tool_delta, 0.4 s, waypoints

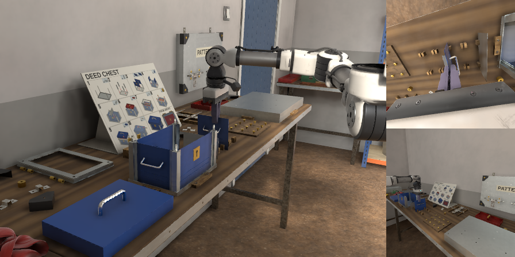R 88 334 1260, 3 100 8, -48 8 -87, 2. Base. Camera 445, 1 28 96, 100 -2 0

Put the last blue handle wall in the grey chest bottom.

R500499491500500500498 B500500500
